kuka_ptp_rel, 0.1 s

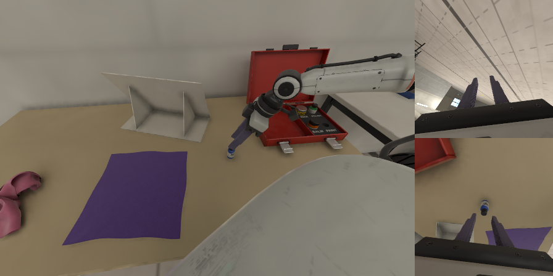R joints 27 104 -40 125 98 -49 -10, 386 -375 96, 34 23 -91, -57 82 0, 46. L joints -36 69 82 92 22 -100 82, 189 857 318, -2 79 -61, -77 -41 -49, 36. Torso joints 382. Base. Head -38 45. Camera 134 -50 504, 56 -44 -70, -62 -79 0

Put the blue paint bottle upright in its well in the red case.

; hold
